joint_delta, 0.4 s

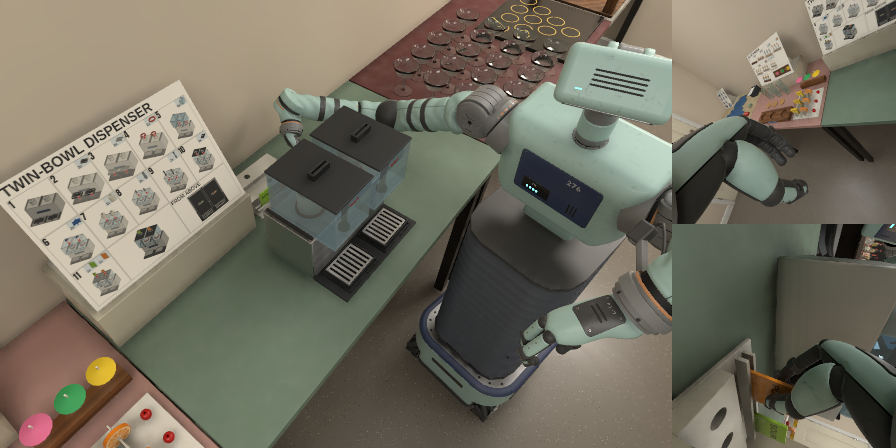R joints 10 56 37 66 145 -119 -103, 428 -576 850, 76 11 -64, -15 99 0, 2, tips 13 30 105, 21 44 106, 6 46 105. L joints 120 56 -50 57 130 -118 43, 603 199 1274, 1 0 -100, -86 50 -1, 26, tips 13 -20 105, 20 -58 105, 5 -59 105. Torso joints 184. Base. Camera 949 203 1807, -42 -46 -78, -75 67 1

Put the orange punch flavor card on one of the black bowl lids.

R492516503516517501521498t502513495i497493497m499495497 L500500500501500500500499t500500500i500501500m500500500 B500500500
